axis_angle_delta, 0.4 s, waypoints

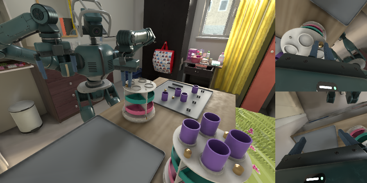R 370 -261 1068, 0 0 -100, -26 96 0, 110. L 483 -5 994, 0 0 -100, -81 -59 0, 20. Base. Camera 970 -287 1240, -72 52 -46, 57 82 2

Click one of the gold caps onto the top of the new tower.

right position: 0.0 0.0 0.0
left position: 0.0 0.0 0.9; gripper: 3.0
base: 0.0 0.0 0.0
